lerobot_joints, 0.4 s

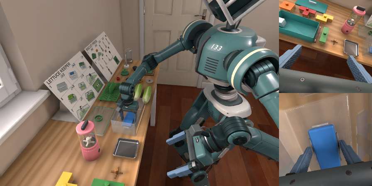R joints 55 18 -70 76 -123 90 -9, 493 -75 25, -1 0 -100, 88 -47 -1, 66. L joints -16 56 31 126 -108 67 -2, 435 377 252, 72 -27 -64, -33 -94 2, 110. Torso joints 418. Base. Camera 616 717 761, -19 -80 -57, -97 24 -2
{"right_j1.pos": 55.2, "right_j2.pos": 17.6, "right_j3.pos": -69.6, "right_j4.pos": 76.4, "right_j5.pos": -123.4, "right_j6.pos": 89.7, "right_j7.pos": -9.0, "right_grip.pos": 60, "left_j1.pos": -15.6, "left_j2.pos": 56.3, "left_j3.pos": 31.5, "left_j4.pos": 126.0, "left_j5.pos": -108.2, "left_j6.pos": 67.4, "left_j7.pos": -2.1, "left_grip.pos": 100, "t1.pos": 418.1, "forward.pos": 0.0, "left.pos": 0.0, "turn_left.pos": 0.0}

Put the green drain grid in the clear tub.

{"right_j1.pos": 58.5, "right_j2.pos": 18.7, "right_j3.pos": -67.9, "right_j4.pos": 80.8, "right_j5.pos": -120.6, "right_j6.pos": 95.0, "right_j7.pos": -6.9, "right_grip.pos": 60, "left_j1.pos": -15.7, "left_j2.pos": 56.3, "left_j3.pos": 31.5, "left_j4.pos": 125.9, "left_j5.pos": -108.2, "left_j6.pos": 67.4, "left_j7.pos": -2.2, "left_grip.pos": 100, "t1.pos": 418.2, "forward.pos": -0.2, "left.pos": -0.1, "turn_left.pos": 0.0}
